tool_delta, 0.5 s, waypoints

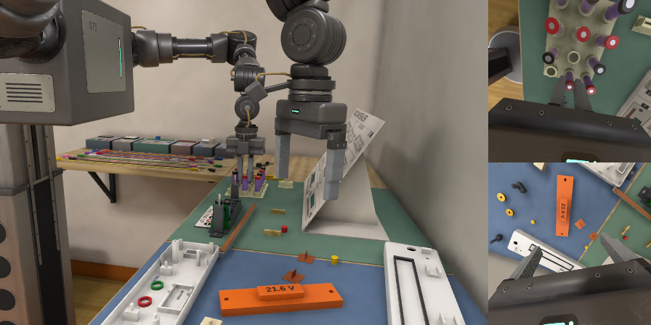R 97 144 508, 0 100 -1, -47 1 88, 110. L 11 276 1000, 1 100 0, 98 -1 -18, 17. Camera 337, 1 23 97, 100 -3 0

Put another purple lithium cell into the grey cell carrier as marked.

R500500500 L500500483500500500493
